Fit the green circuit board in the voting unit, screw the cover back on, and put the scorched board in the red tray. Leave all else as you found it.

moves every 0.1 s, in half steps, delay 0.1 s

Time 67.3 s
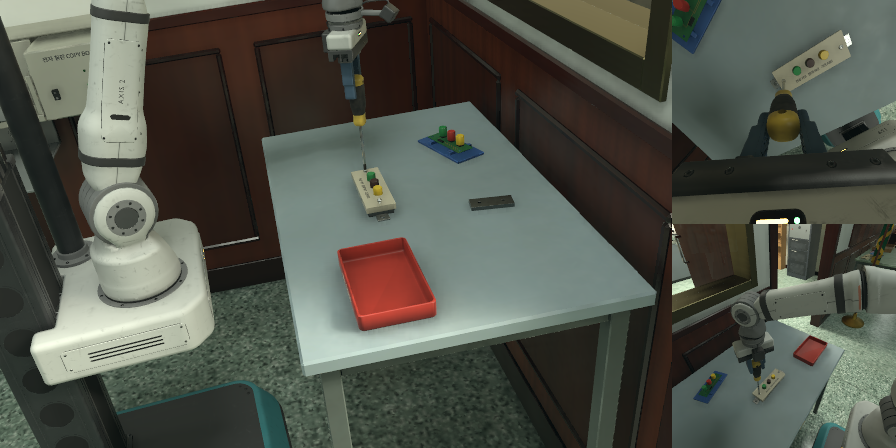C531 R496613565500600500494500400031e417534521

R500498498500430500500
R500492500500480500500
R500492502500542500500
R500496502502590500500
R502500504502610500500
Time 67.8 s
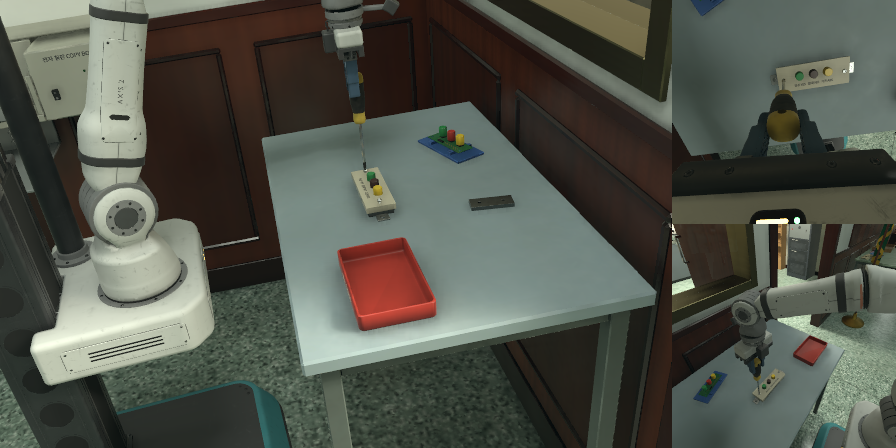C531 R496612565500600500500500400031e417534521

R502498504500614500500
R502498504500616500500
R502500504500616500500
R504500502502616500500
R504500502502616500500
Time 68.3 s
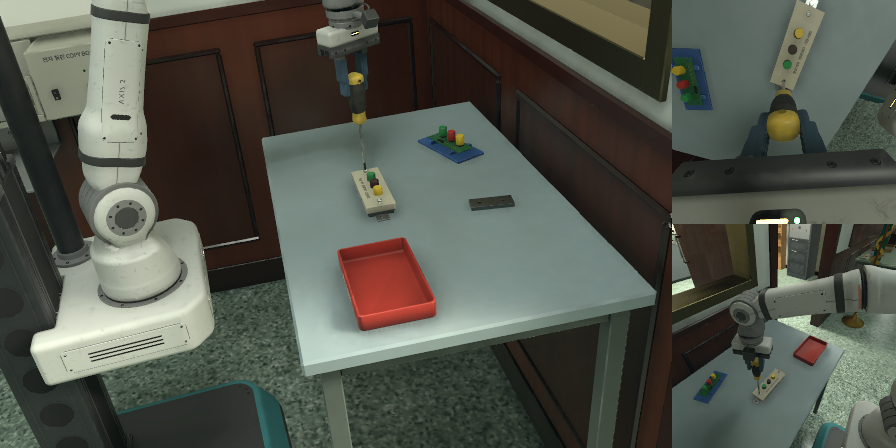C531 R496612566500600500412500452031e418534521

R504498500500614500500
R504498500500614500500
R506500500502616500500
R504500498502616500500
R502498496502616502500
